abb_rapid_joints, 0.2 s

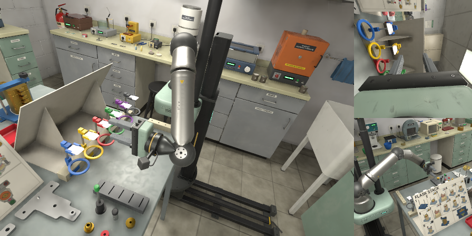R joints -99 60 12 73 -87 108 44, 85 614 203, 100 0 0, 0 0 100, 50. Torso joints 569. Base. Camera -189 986 591, 18 -79 -58, -94 -32 14
MoveAbsJ [-99.3,60.4,12.0,72.6,-87.2,108.1,44.2], vmax, fine, tool0;
g_MoveTo 49.7;
Set_torso [569.4];
Set_base [0.0,0.0,0.0];

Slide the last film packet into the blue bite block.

Stop;
